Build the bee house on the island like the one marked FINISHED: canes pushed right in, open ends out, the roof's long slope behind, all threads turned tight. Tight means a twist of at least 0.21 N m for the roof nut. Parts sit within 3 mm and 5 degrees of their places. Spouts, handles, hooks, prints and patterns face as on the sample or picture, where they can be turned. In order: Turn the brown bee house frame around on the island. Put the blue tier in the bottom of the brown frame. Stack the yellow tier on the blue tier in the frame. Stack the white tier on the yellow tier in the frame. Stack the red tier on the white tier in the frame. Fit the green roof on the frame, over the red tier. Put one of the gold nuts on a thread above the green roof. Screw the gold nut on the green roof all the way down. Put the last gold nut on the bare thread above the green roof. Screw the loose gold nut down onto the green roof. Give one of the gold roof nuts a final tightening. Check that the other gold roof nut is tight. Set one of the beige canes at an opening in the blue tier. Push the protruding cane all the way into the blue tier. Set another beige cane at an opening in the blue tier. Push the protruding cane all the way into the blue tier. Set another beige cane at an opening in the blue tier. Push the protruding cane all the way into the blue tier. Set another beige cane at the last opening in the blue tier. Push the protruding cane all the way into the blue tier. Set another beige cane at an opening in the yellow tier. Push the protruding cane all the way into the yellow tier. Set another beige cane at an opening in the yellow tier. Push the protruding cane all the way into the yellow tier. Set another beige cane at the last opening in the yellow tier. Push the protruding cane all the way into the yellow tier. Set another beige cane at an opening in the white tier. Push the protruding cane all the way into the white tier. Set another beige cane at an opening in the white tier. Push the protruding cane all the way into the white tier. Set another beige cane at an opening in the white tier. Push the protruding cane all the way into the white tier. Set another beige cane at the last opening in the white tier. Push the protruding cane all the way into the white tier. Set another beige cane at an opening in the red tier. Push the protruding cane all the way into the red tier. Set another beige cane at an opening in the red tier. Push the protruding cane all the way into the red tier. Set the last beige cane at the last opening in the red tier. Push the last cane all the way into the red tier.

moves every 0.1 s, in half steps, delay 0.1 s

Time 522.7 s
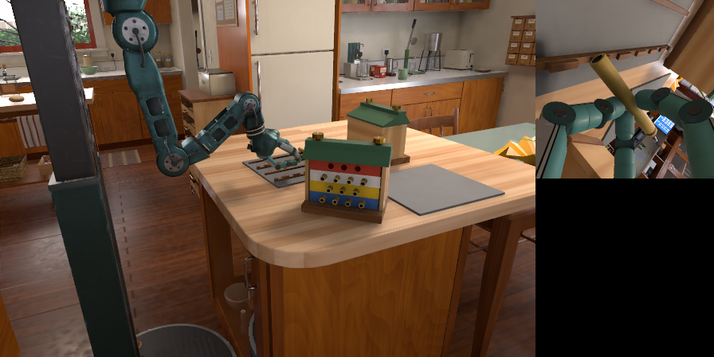C521 R523594530579557522552418524009t500491650i517510653m492504650e431582508

R467486378448466495500
R467486380448466501500
R471484380448466507500
R477480378446464511500
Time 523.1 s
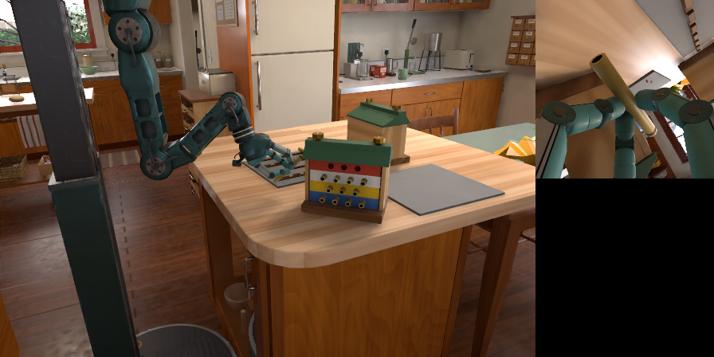C521 R515591504574563521539433564009t500491650i517510653m492504650e426582506

R491474378446460515500
R505468382448456517500
R527466392452456519500
R549464407454458522500
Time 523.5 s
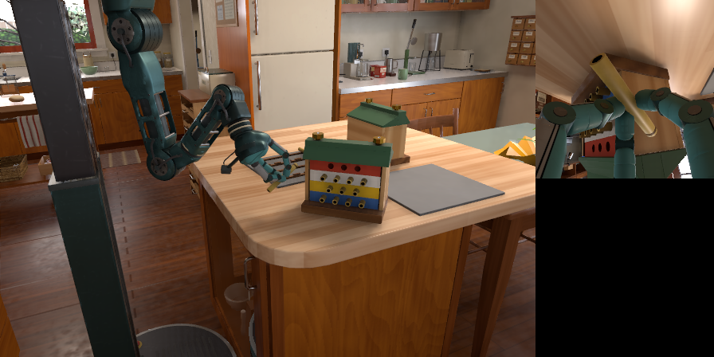C521 R513586479560578516519467593009t500491650i517510653m492504650e439580500

R575466431460458522500
R595472451464460522500
R594480477472468518500
R580486499480476512500
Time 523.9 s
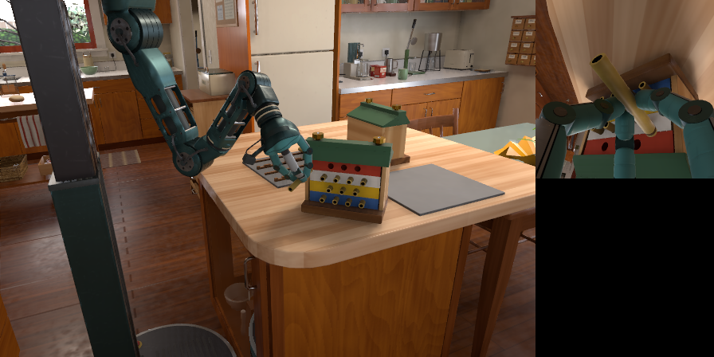C521 R529580464543590508492496600009t500491650i517510653m492504650e461572493

R552492511488486506500
R526496514494494502500t500506497i482489490m509495494
R510496510t500505498i483490492m507496496
Rt500503499i485491493m506497497
